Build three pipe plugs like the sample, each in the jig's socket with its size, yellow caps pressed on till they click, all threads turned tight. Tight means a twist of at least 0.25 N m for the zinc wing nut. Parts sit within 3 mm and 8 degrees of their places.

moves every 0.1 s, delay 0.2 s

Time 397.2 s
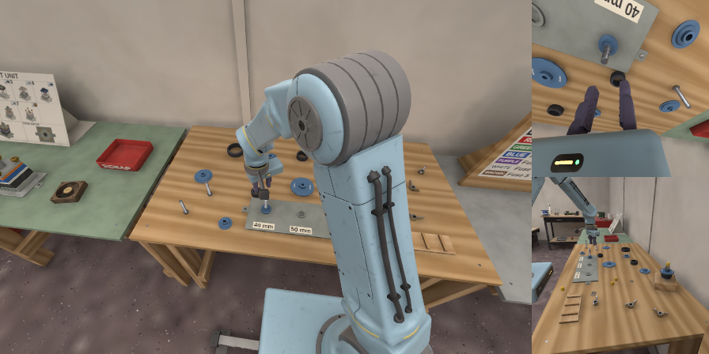C549 R499635361500600501410500457035e525530305

R484531530499529500500
R486533528500528500500
R489527521500521500500
R493517513500513500500
R497507506500506500500
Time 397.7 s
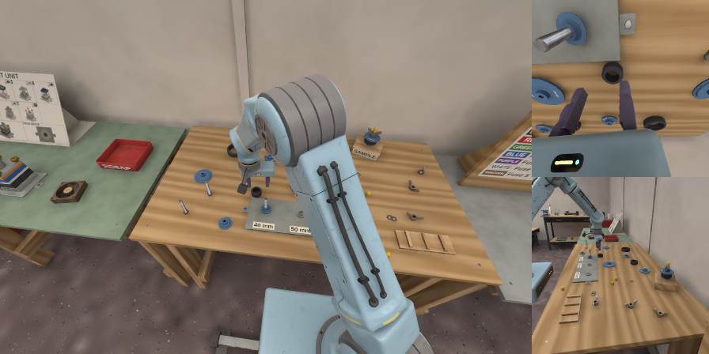C549 R492648374500600500400500501050e514544316

hold
hold
hold
R501507499
R502514498501500500500
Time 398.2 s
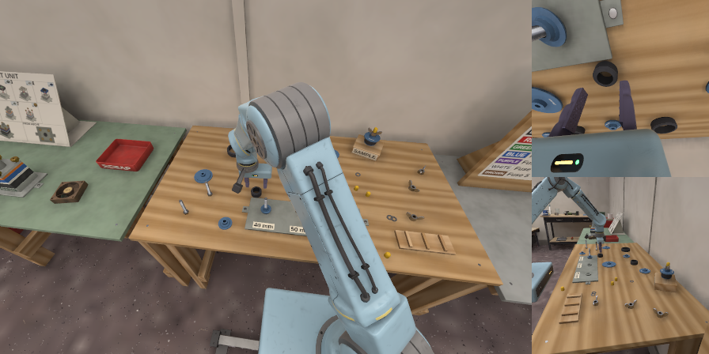C549 R491650376500600500400500507050e512546318

R501518499
R500517500
R500515500
R501510500
R502505499
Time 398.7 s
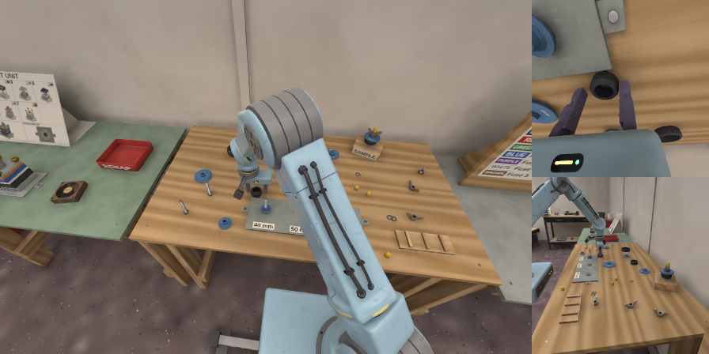C549 R491659376500600500400500507050e511549321

R503502500
hold
hold
R500500500500500500482
hold
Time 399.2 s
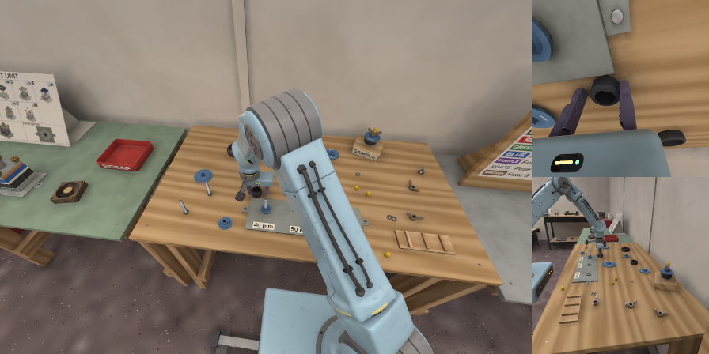C549 R492660376500600501400500507050e511550322

hold
hold
hold
hold
hold
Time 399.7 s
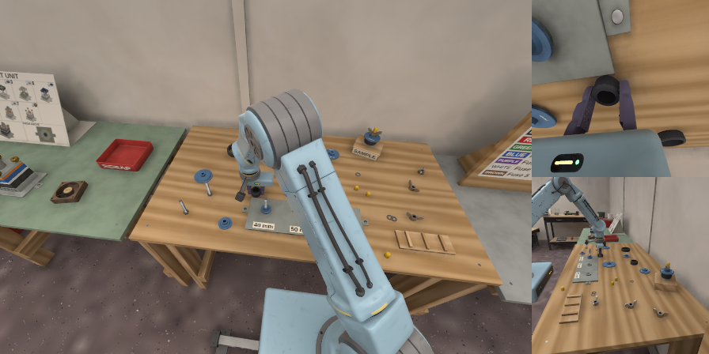C549 R492660376500600501400500507034e511550322

hold
R500494500
R500486500
R500475498500499500500
R502467495500496500500
R507466485500487500500
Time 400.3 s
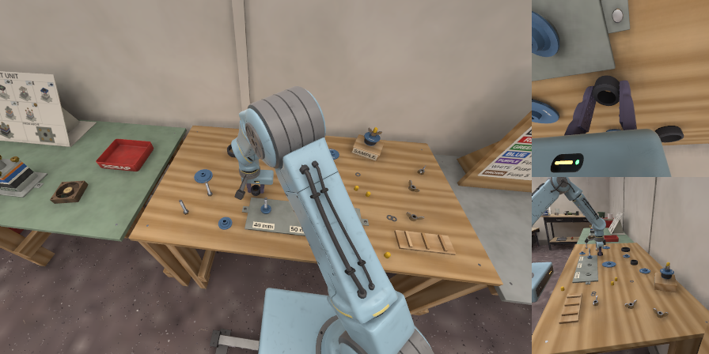C549 R492656375500600501400500507034e512548321

R511468475500477500500
R513472469500472500500
R514478469500472500500
R510486476499479500500
R506492486499487500500
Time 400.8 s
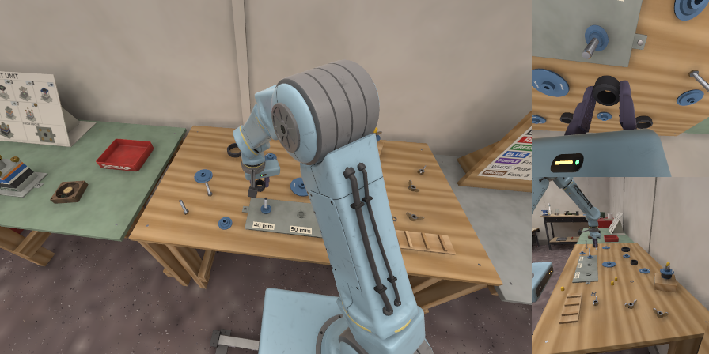C549 R497639364500600501404500472034e521535309

R503496494500493500500
hold
hold
hold
hold
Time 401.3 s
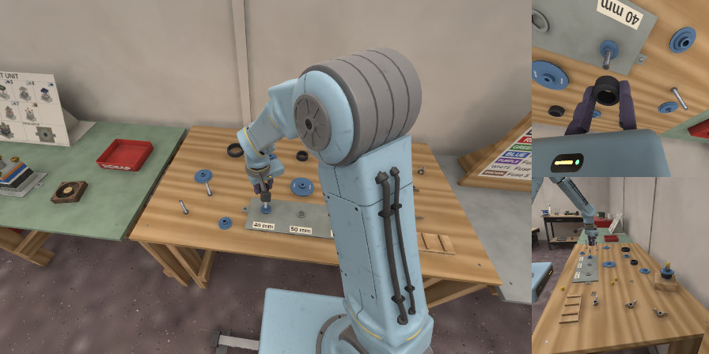C549 R500636358500600501411500455034e526530304

R502501496
R504502491
R505504489
R504507490
R503513495
R501518498
